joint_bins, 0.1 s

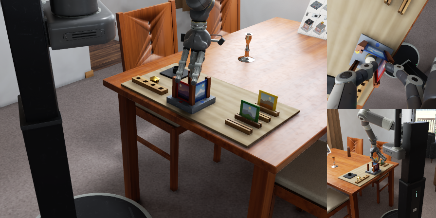R joints -52 63 -50 117 58 51 73, 493 52 162, -6 -7 -100, -66 -74 9, 16, tips 0 -21 176, 30 123 159, 0 18 178, -30 123 159. Torso joints 939. Base. Camera -96 -1181 765, 30 82 -49, 94 -35 -1

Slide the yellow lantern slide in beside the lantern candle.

136 127 133 122 122 122 104 26 128 128 128 128 128 128 128 128 128 128 128 128 129 128 128 128
